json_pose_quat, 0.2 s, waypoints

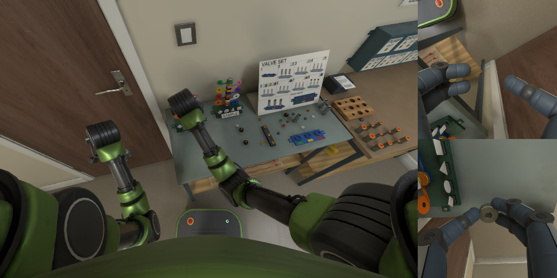R 519 106 946, 0 0 -100, -95 -30 0, 15, tips 0 -17 145, 12 13 147, -12 16 146. L 383 390 914, 0 0 -100, 38 93 0, 38, tips 0 28 129, 12 -27 130, -12 -27 131. Base. Head 0 60. Camera 100 2 1551, 50 0 -87, 0 -100 0
{"right": {"position": [0.519, 0.106, 0.946], "rotation": [0.001, 0.808, -0.590, 0.001], "gripper": 0.015, "thumb": [0.000, -0.017, 0.145], "index": [0.012, 0.013, 0.147], "middle": [-0.012, 0.016, 0.146]}, "left": {"position": [0.383, 0.390, 0.914], "rotation": [0.002, 0.192, 0.981, 0.000], "gripper": 0.038, "thumb": [0.000, 0.028, 0.129], "index": [0.012, -0.027, 0.130], "middle": [-0.012, -0.027, 0.131]}, "base": [0.000, 0.000, 0.000], "head": [-0.001, 1.047]}

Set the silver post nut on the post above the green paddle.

{"right": {"position": [0.581, 0.111, 0.989], "rotation": [0.001, 0.800, -0.600, 0.003], "gripper": 0.000, "thumb": [0.000, -0.006, 0.141], "index": [0.012, 0.005, 0.143], "middle": [-0.012, 0.007, 0.143]}, "left": {"middle": [-0.012, -0.027, 0.130]}}
